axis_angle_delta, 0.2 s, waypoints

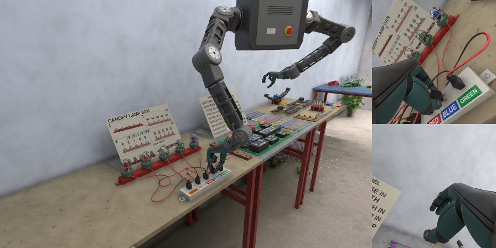R 318 -272 326, 57 10 -82, 80 15 58, 42, tips 15 18 124, 24 75 126, 6 75 125, -10 40 66. L -254 418 60, -10 30 -95, -90 -44 -4, 8, tips 15 -32 124, 15 -64 125, 6 -45 63, -10 -43 56. Base. Camera -1075 802 588, 90 -28 -32, -31 -95 -2

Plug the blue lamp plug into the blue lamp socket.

right position: 0.0 -0.1 0.0; rotation: -0.86 -0.30 -0.41 0.1; gripper: 4.2; thumb: 0.0 0.0 0.0; ring: 0.0 0.0 0.0
left position: 0.0 -0.2 0.0; rotation: -0.91 -0.42 0.00 12.0; gripper: 0.0; thumb: 0.4 -3.2 -1.4; index: 0.6 3.2 -1.5; middle: 0.0 0.0 0.0; ring: 0.0 0.1 0.1
base: 0.0 0.0 0.0
